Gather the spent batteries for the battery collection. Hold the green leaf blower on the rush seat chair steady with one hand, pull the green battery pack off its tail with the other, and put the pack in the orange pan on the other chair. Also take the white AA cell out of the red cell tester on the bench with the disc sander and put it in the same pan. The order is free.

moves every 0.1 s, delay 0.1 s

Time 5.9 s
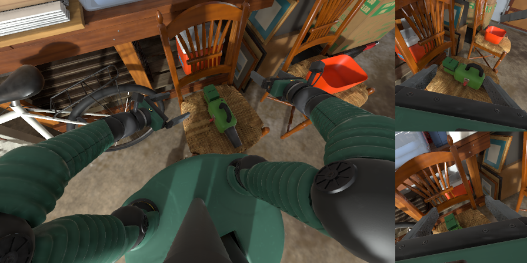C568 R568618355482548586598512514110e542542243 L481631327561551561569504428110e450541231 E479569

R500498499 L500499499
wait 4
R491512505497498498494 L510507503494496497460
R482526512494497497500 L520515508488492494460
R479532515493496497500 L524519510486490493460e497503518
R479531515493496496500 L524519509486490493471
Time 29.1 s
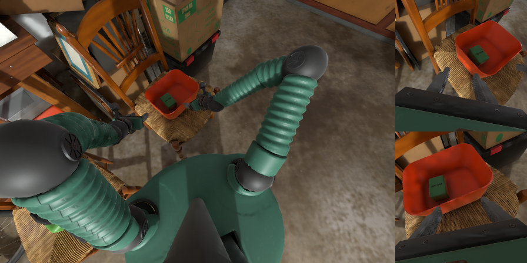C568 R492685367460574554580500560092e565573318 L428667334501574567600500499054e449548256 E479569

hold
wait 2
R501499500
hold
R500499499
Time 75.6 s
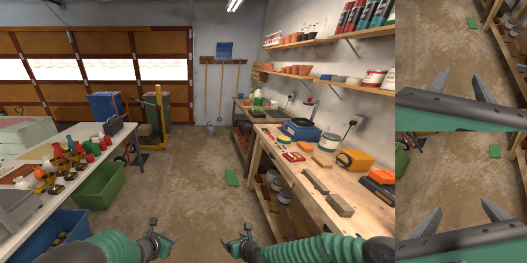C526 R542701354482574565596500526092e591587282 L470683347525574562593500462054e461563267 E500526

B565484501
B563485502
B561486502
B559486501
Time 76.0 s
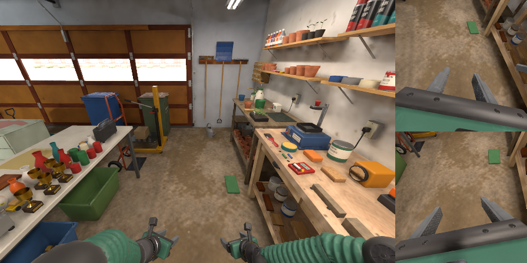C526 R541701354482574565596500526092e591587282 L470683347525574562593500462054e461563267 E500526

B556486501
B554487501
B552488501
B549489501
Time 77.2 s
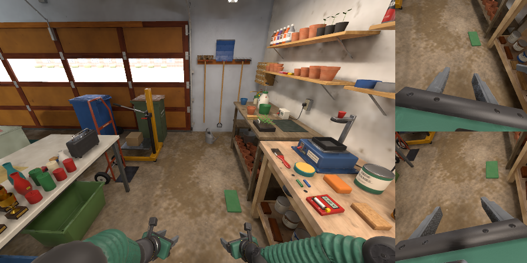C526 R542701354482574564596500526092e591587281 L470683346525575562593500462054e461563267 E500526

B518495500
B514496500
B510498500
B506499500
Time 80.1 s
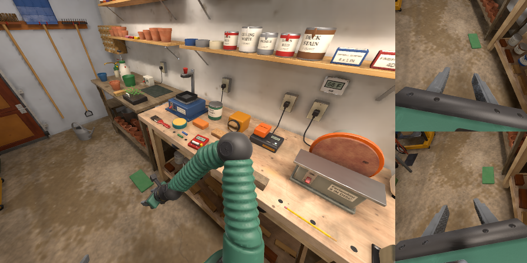C536 R437682351440574530546500589052e526572323 L391678285470574560590500544054e444559225 E452537

R510454523500502500500
R511455523
R513456523
R516458525501501500500
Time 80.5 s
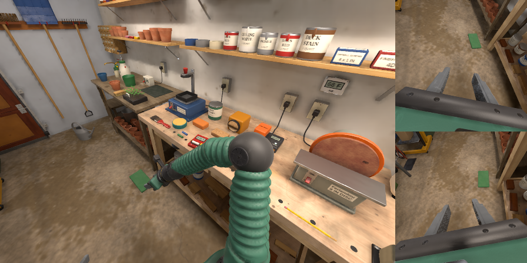C536 R441662361441575531547500588052e530561307 L391679285470574560590500544054e444559225 E452537

R519461527
R523464528500502500500
R526468529e509498494
R530472530500501500500
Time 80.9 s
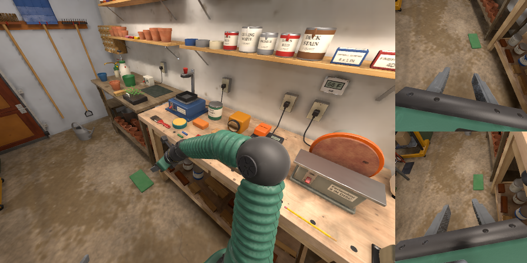C536 R450646373442574533549500587052e531556297 L391679285470574560590500544054e444559225 E452537

R533476531500501501500
R536481531500502501500
R537485531
R539489531
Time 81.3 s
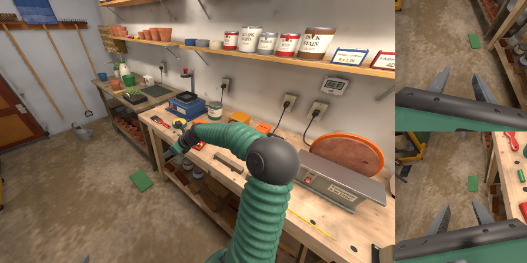C536 R465637387442574534551500586052e536557298 L391679285470574560590500544054e444559225 E452537

R540492530500501500500
R540494529501502500500
R540495529e517512516
R541495529e518514518
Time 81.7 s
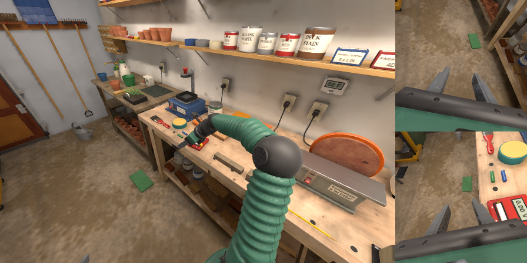C536 R482635400443574535552500585052e542560304 L391679284470574560590500544054e444559225 E452537

R541495529500502500500e516515519
R540496529e514517519
R537496527e512518519
R524497516501501499500e507511512
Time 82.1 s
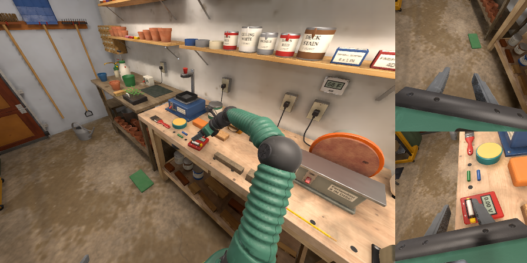C536 R500634414443574536554501584052e549567312 L391679284470574560590500544054e444559225 E452537

R508497504
hold
hold
hold
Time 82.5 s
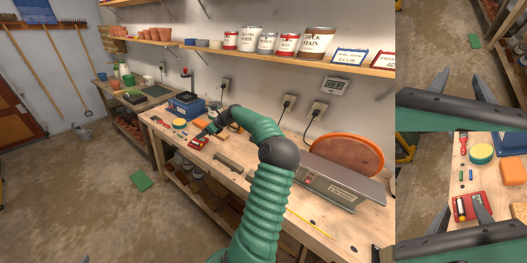C536 R503633416444574536554500584052e551570314 L391679284470574560590500544054e444559225 E452537

hold
R500498499
R499497499
hold
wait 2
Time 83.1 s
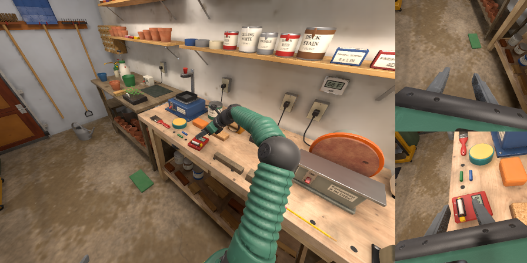C536 R503633416444574537554500584052e551570314 L391679284470574560590500544054e444559225 E452537

R493509501500500500469
R486519503
R484522504
R485521504500501500500
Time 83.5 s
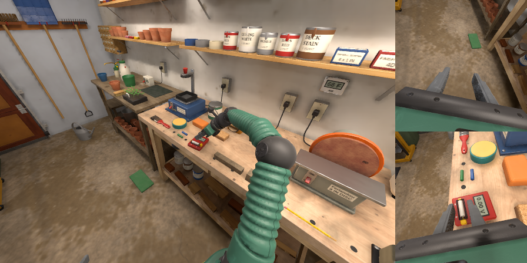C536 R499639418444574536554500584023e550571316 L391679284470574560590500544054e444559225 E452537

R487517503
R491512502
R495505500
hold
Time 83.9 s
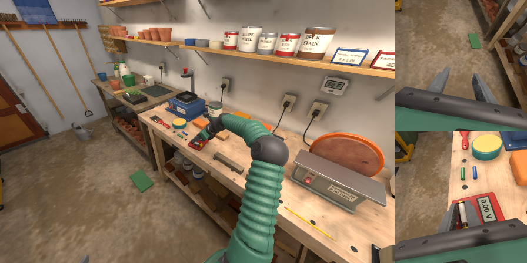C536 R494646419444575537555500584021e549574320 L391679284470574560590500544054e444559225 E452537

hold
hold
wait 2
R501499499
R501500498
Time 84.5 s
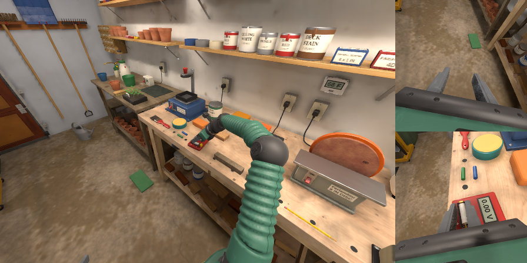C536 R494646419444575537555500584021e549574320 L391679284470574560590500544054e444559225 E452537

R501501498
R500502498
R500503498
R500503499
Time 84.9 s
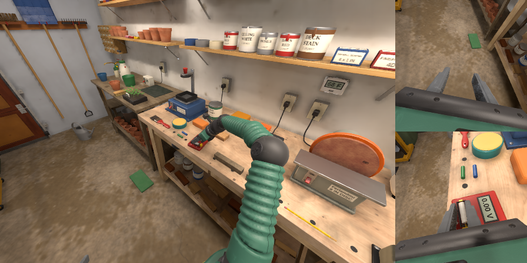C536 R494648419444574537555500584021e549574320 L391679284470574560590500544054e444559225 E452537

R501503499
R500502498
R500498499
hold
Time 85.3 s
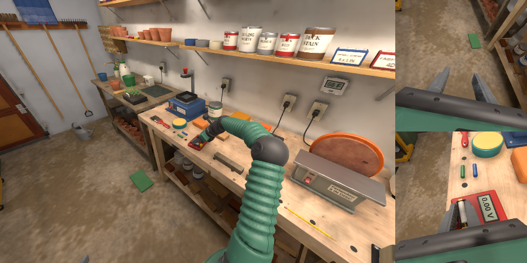C536 R495649420444574537555500583021e549575321 L391679284470574560590500544054e444559225 E452537

R500498499
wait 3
R500498498500500500479
hold
hold
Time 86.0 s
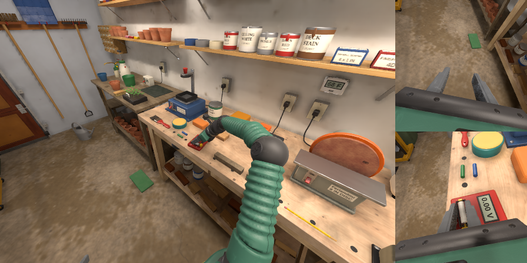C536 R494649419444575537555500584020e549575321 L391679284470574560590500544054e444559225 E452537

hold
hold
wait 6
R500494499
R500489499
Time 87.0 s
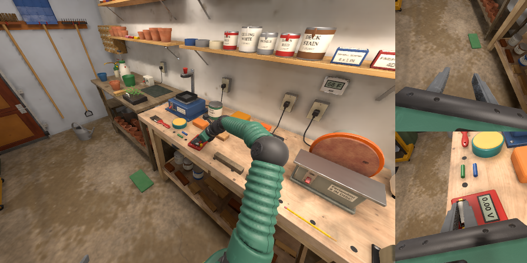C536 R495649419444575537555500584013e549575321 L391679284470574560590500544054e444559225 E452537

R500484499
R500480498
R500477498
R500477499
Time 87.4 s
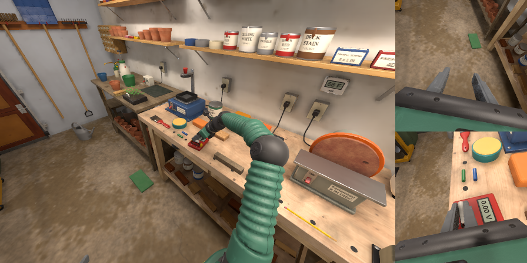C536 R495642419444575537555500583013e548573319 L391679284470574560590500544054e444559225 E452537

R500485499
hold
R500498498
hold
R496498495
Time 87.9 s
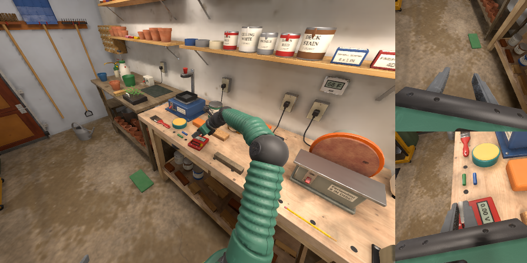C536 R495638419444575537555500584013e547571318 L391679284470574560590500544054e444559225 E452537

R481498482500498500500
R467497468500496500500
R460496461500496500500
R460496460500496500500e491486482
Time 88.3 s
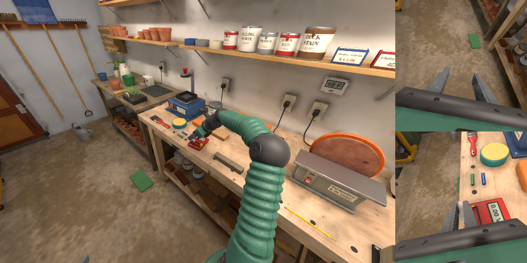C536 R487638412443574535553500585013e544568314 L391679284470574560590500544054e444559224 E452537

R460497461500495500500
R461497462500495500500
R461499461500495500500
R461502461500495501500
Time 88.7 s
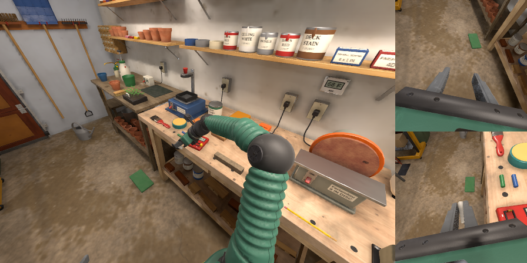C536 R470637396441574532547499588013e539561306 L391678284470574560590500544054e444559225 E452537

R462506460500495501500
R465511460499495500500
R467517460499495500500e494498497
R470522461500496500500e496500502
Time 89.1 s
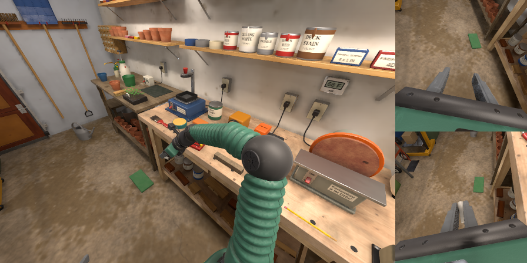C536 R453640380439574527541500591013e534558301 L391678284470574560590500544054e444559225 E452537

R474527463500496500500
R477531463500495500500
R480535465500495500500
R484538467500496500500
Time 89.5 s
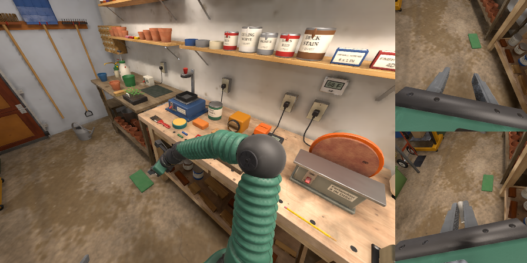C536 R441653364437574523535500594013e533559303 L391679285470574560590500544054e444559225 E452537

R487541469500496500500
R489542471500496500500
R490543472500496500500
R491544472500496500500
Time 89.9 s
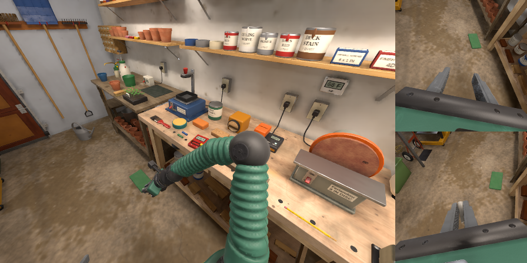C536 R435671350436574519529500596013e531566316 L391679285470574560590500544054e444559225 E452537

R491544472500496500500
R491544472500496500500e486539534
R491544472500497500500e482542531
R492539474500497500500e482540525
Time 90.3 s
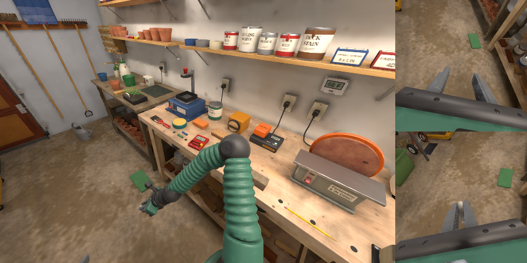C536 R430691338435574515523500597013e527582332 L391679284470574560590500544054e444559225 E452537

R496523484e489524513
hold
R501498498
hold
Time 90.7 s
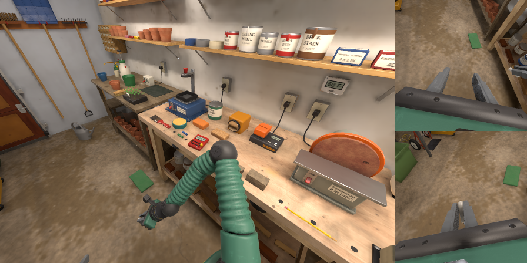C536 R428702331434574513520501598013e523593338 L391679284470574560590500544054e445559225 E452537

E503500
E522497
E552491
E585485
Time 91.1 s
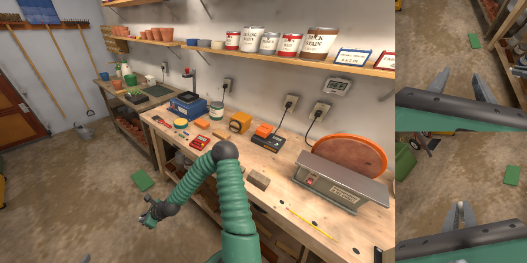C536 R431702333435574515522501597013e525593338 L393679287472574561591500542054e444559226 E453536

E607482
E612481
E597483
E565489
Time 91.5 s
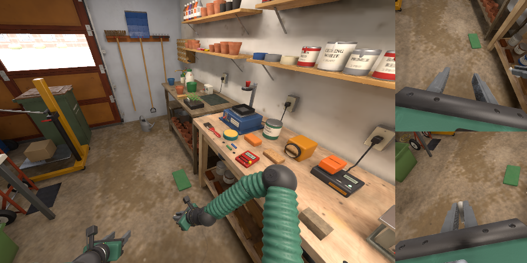C532 R479704352446574540560501580013e567594318 L426680325499574567600500502054e448561249 E477532

hold
hold
hold
hold
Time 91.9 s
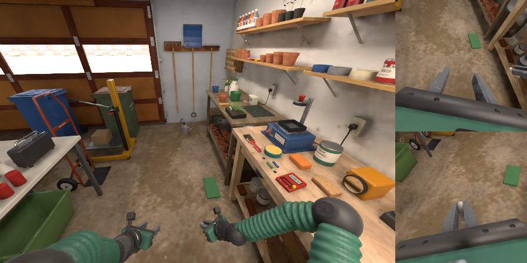C530 R507705354456574551576501565013e586595301 L449681339514574565598500480054e454561260 E490530

hold
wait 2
B499502504
B498505515
B496510527
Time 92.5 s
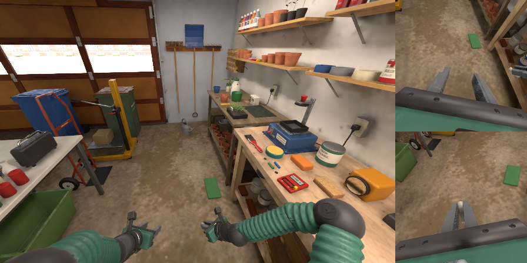C530 R507705354456574551576501565013e585595300 L449681339514575565598500479054e454561260 E490530

B494515539
R497498498501500499500 B492519550
B490522559
R499498499 B489524566
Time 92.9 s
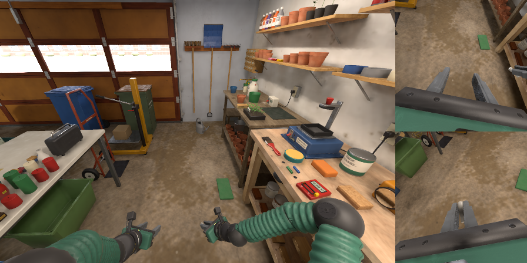C530 R507705353456574551576500565013e584595300 L448681339514575565598500479054e453561259 E490530

B488525571
B488526573
B488526573
B488525570
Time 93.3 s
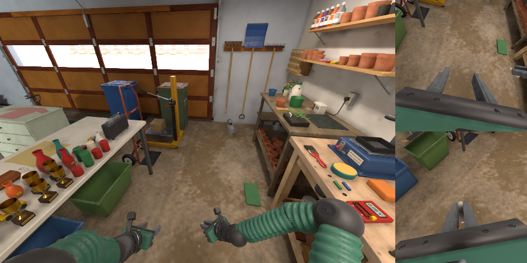C530 R507705354457574551576500565013e585595301 L449681339514574565598500479054e454561260 E490530

B489523565
B491521558
B492518548
B494514537
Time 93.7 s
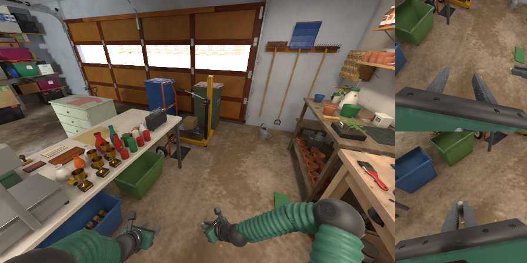C530 R508705354457574551576500565013e587595301 L450681340514574565598500479054e455561260 E490530

B496509525
B498504512
B499503506
B499506511
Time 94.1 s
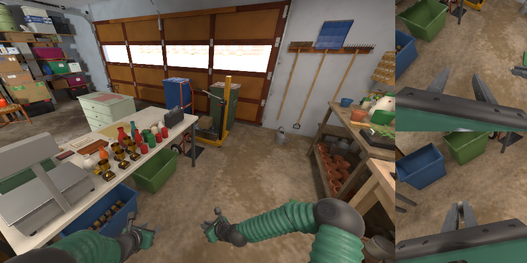C530 R509704354457574551576499565013e587595301 L450681340514574565598500479054e456562260 E490530

B497511522
B494516533
B492521542
B491525551
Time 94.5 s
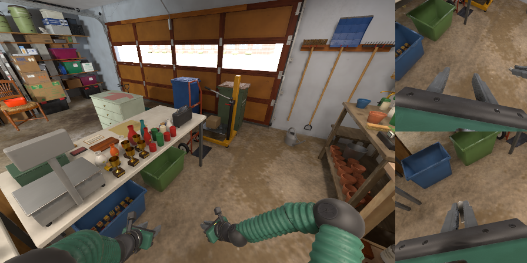C530 R507705353456574551576501565013e584595300 L448681339513575565598501479054e453561259 E490530

B489528559
R499498499 B488531565
B487533570
B486535574
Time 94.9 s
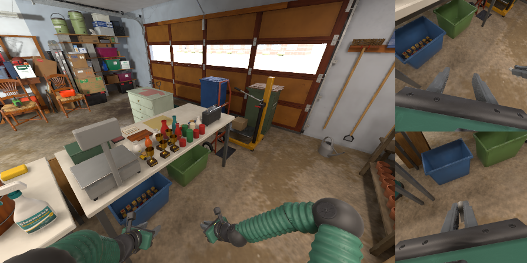C530 R507705353457574551576500565013e585595300 L449681339514575565598500479054e453561259 E490530

B485536576
B485536577
B485536576
B486535572
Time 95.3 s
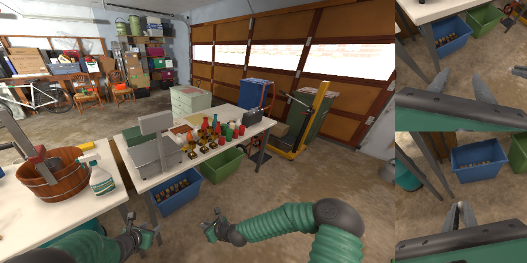C530 R508705353457574551576500565013e586595300 L449681339514574565598500479054e454561259 E490530

B487533568
B488530563
B490527556
B492523548
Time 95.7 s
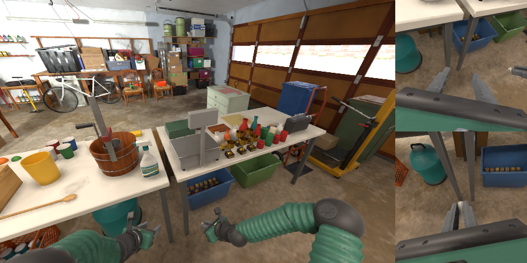C530 R508705354457574551576500565013e587595301 L450681340514574565598500479054e455561260 E490530

B493518539
B495513529
B497509518
B499504508
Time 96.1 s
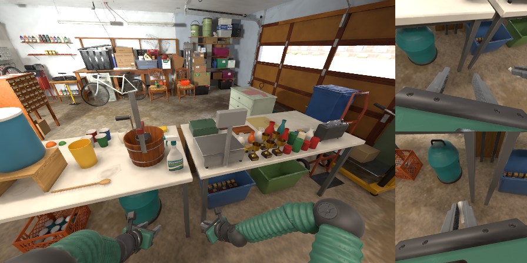C530 R509704354457574551576499565013e587595301 L450681340514574565598500479054e456562260 E490530

B501503506
B504507513
B506514524
B508520534
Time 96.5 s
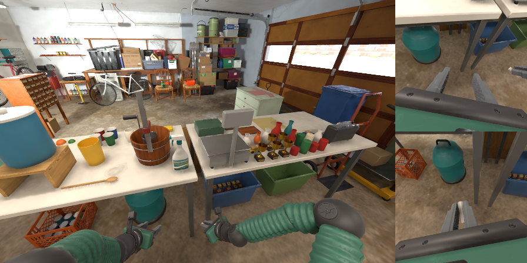C530 R507705354456574551576500565013e584595301 L449681340514574565598501479054e453562260 E490530

B511525543
B513529552
B514533560
B515536566
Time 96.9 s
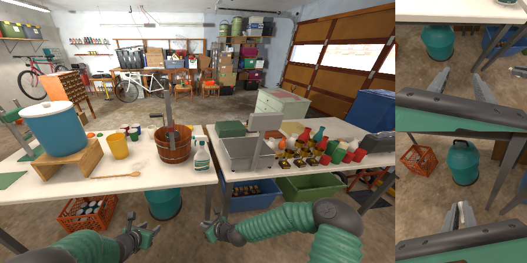C530 R506705354457574551576500565013e584595301 L448681339514574565598500479054e453562260 E490530

B516538571
B517541575
B517542576
B517543576
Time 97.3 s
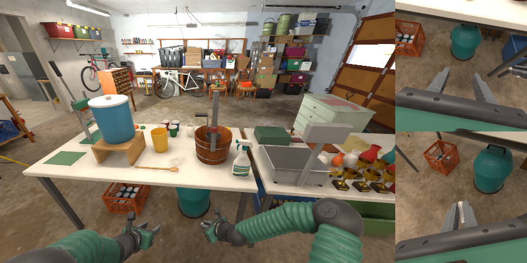C530 R507705353457574551576500565013e584595301 L448681339514574565598500479054e453562260 E490530

B517542576
B516540573
B515537568
B514535562
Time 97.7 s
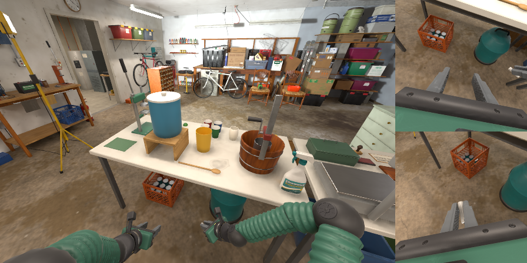C530 R508705353457574551576500565013e586595300 L449681339514574565598500479054e455561259 E490530

B513531555
B512526548
B509521539
B507515528
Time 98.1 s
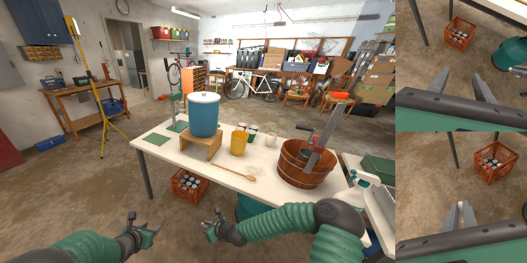C530 R508705354457574551576500565013e587595301 L450681339514574565598500479054e456561260 E490530

B505509518
B502504508
B503502506
B509503514
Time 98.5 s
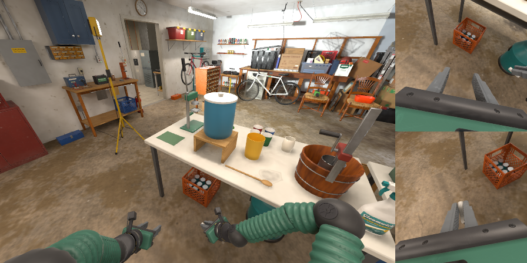C530 R509705354457574551576500565013e587595300 L450681340514574565598500479054e456561260 E490530

B516506525
B522508535
B528510545
B534513554
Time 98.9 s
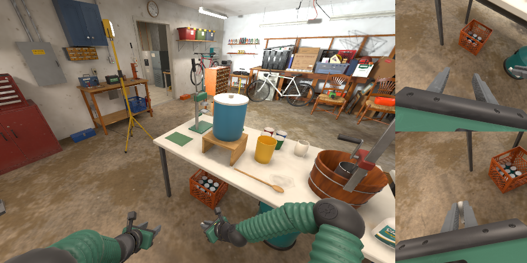C530 R507705354456574551576500565013e585595301 L449681340513574565598500479054e453562260 E490530

B538515561
B541516567
B544517572
B546518575
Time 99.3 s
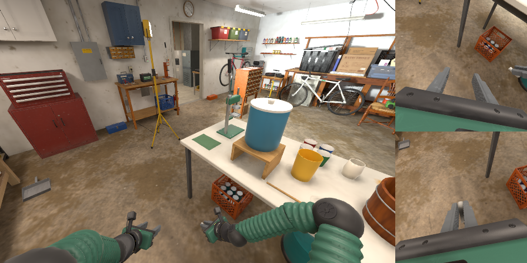C530 R507705354457574551576500565013e585595301 L449681340514574565598500479054e453562260 E490530

B546518576
B546518576
B545518573
B543517569
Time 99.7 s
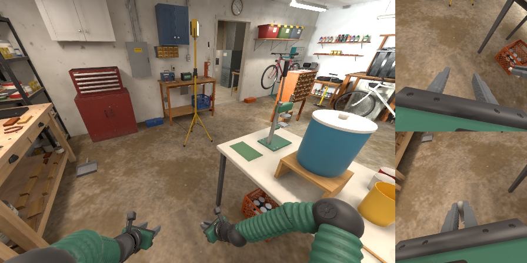C530 R507705353457574551576500565013e585595300 L449681339514574565598500479054e454561260 E490530

B539516564
B535514557
B530511549
B525509540
